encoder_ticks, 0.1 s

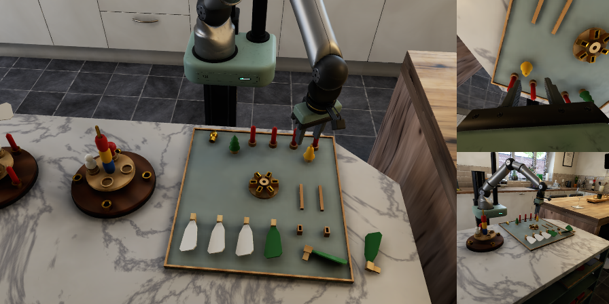R joints -45 40 -19 83 13 66 -6, 515 304 961, -11 -7 -99, 49 -87 1, 45. Torso joints 522. Base. Camera 1302 162 1699, -69 -6 -72, -9 100 0
1535,2508,1829,2996,2197,2801,1978,45,522,0,0,2048

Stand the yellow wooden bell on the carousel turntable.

1530,2524,1839,2981,2202,2802,1985,45,522,0,0,2048
